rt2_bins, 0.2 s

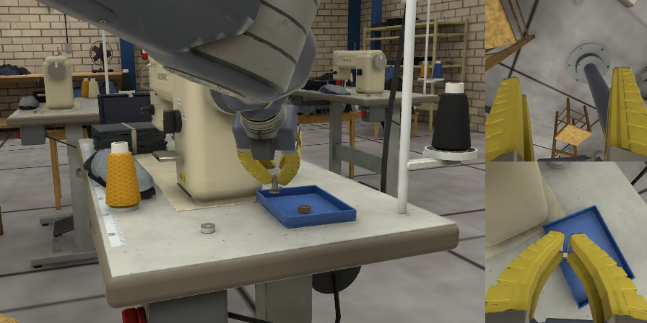R 904 -26 899, 65 25 -71, 36 -93 -1, 5. L 473 234 1120, 0 0 -100, 0 -100 0, 110. Camera 177 -462 1094, 80 56 -20, 57 -82 -2

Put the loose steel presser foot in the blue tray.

0 141 117 112 128 128 128 255 128 128 128 128 128 128 0
